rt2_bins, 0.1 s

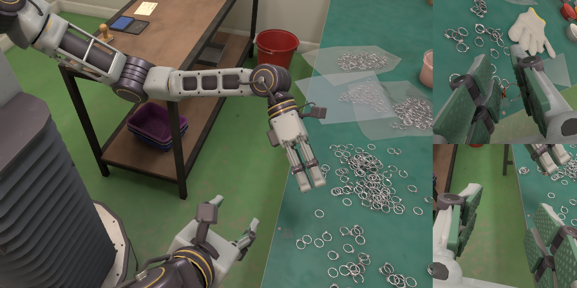R 673 -5 191, 10 84 -53, 96 -23 -18, 57. L 797 184 122, 58 -62 -53, -12 -71 70, 22. Camera 743 -287 700, -21 64 -74, 95 32 0

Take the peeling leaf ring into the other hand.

0 139 133 124 127 122 125 147 129 122 130 114 131 126 217
